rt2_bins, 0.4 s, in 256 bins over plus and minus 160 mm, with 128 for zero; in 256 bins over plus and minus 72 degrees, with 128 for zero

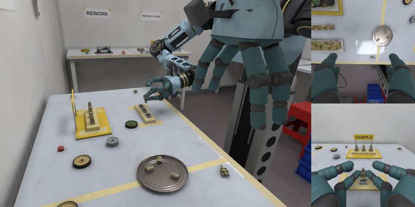R 413 -77 93, 97 1 -24, 1 -100 1, 34, tips 19 -25 110, 19 25 110, -19 13 132, -19 -13 132. L 438 361 242, 0 0 -100, 0 -100 0, 112, tips 19 66 131, 19 -66 131, -19 -66 131, -19 66 131. Base. Camera 647 564 343, -36 -85 -40, -93 37 4

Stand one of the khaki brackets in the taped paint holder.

0 131 128 124 128 128 128 178 128 128 128 128 128 128 128 128 128 128 128 128 128 128 128 128 128 128 0 128 128 128 128 128 128 128 128 128 128 128 128 128 128 128
